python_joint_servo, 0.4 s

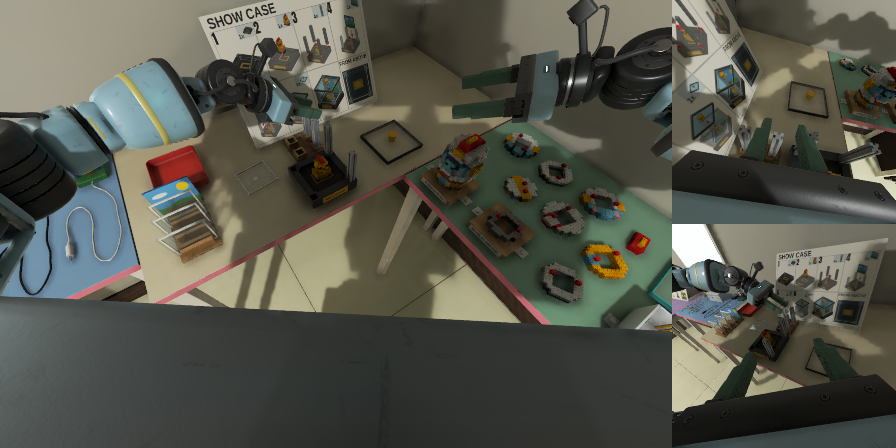R joints 111 58 -86 91 -39 41 -63, 608 -199 251, 33 85 -41, 93 -36 0, 80. L joints 104 31 -87 69 -70 30 -35, 715 90 139, 48 -69 -55, -82 -57 0, 34. Torso joints 398. Base. Head 3 60. Camera 184 3 525, 50 3 -87, 5 -100 0
right.servo_j([1.931, 1.013, -1.501, 1.591, -0.687, 0.719, -1.098])
right.gripper.move(0.080)
left.servo_j([1.812, 0.538, -1.517, 1.200, -1.228, 0.516, -0.615])
left.gripper.move(0.034)
torso.move(0.398)
base.move(0.000, 0.000, 0.000)
head.move(0.052, 1.049)

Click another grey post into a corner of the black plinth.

right.servo_j([1.930, 1.013, -1.501, 1.591, -0.686, 0.719, -1.098])
left.servo_j([1.786, 0.528, -1.504, 1.175, -1.220, 0.511, -0.651])
head.move(0.054, 1.048)
